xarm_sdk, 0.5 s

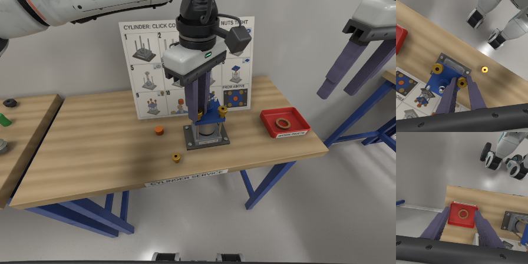R 463 -322 199, 0 0 -100, -19 98 0, 62. L 447 4 143, 0 0 -100, -77 64 0, 24. Base. Head 0 50. Camera 147 1 425, 64 1 -77, 1 -100 0
right.set_servo_cartesian([463.0, -322.1, 198.9, -179.9, 0.0, -168.9])
right.set_gripper_position(413)
left.set_servo_cartesian([446.5, 4.2, 142.8, 179.9, 0.1, -129.7])
left.set_gripper_position(159)
base.move(0.0, 0.0, 0.0)
head.move(0.5, 50.3)

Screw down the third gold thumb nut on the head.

right.set_servo_cartesian([463.0, -322.3, 198.5, -179.9, 0.0, -168.9])
left.set_servo_cartesian([447.6, 4.2, 142.8, 179.9, -0.1, -198.3])
left.set_gripper_position(0)
